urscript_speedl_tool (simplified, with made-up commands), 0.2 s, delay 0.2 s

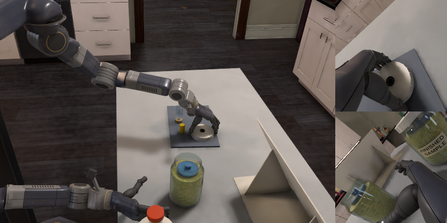R -18 767 671, 86 3 50, 50 0 -86, 96, tips 15 -24 116, 21 118 117, 4 118 118, -13 119 114, -28 115 94. L 169 833 1068, -1 100 0, -98 0 -18, 96, tips 15 14 123, 21 -100 125, 4 -98 125, -12 -97 121, -27 -98 106. Base. Camera 856, 1 57 82, 100 -2 0

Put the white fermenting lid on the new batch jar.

right: speedl(in_tool([0.000, 0.000, 0.000, 0.00, 0.00, 0.00]), a=5)
right: rq_move(0)
right: set_thumb([0.000, 0.000, 0.000])
right: set_index([0.000, 0.000, 0.000])
right: set_middle([0.000, 0.000, 0.000])
right: set_ring([0.000, 0.000, 0.000])
right: set_little([0.000, 0.000, 0.000])
left: speedl(in_tool([0.000, 0.000, 0.000, 0.00, 0.00, 0.00]), a=5)
left: rq_move(50)
left: set_thumb([0.006, -0.182, 0.024])
left: set_index([0.000, 0.092, 0.010])
left: set_middle([0.000, 0.042, 0.000])
left: set_ring([0.000, 0.000, 0.000])
left: set_little([0.000, 0.000, 0.000])
set_base([0.000, 0.000, 0.00])
